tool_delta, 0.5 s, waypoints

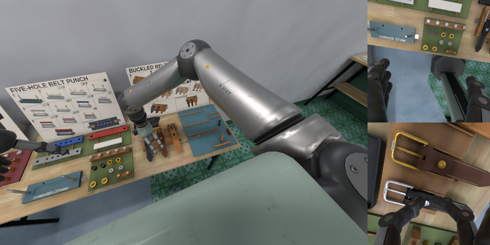R -199 636 343, 4 100 -3, 67 -5 -74, 10, tips 0 -15 145, 23 102 129, 0 13 146, -23 103 129. L -441 356 121, 0 100 0, 93 0 37, 126, tips 0 76 145, 23 -74 147, 0 -74 147, -23 -74 147. Base. Head -22 54. Camera 703, 0 81 59, 100 0 0

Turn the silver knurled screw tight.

R485493500499506375499t500500500i500501500m500500500 L500500501 B500500500 E501500
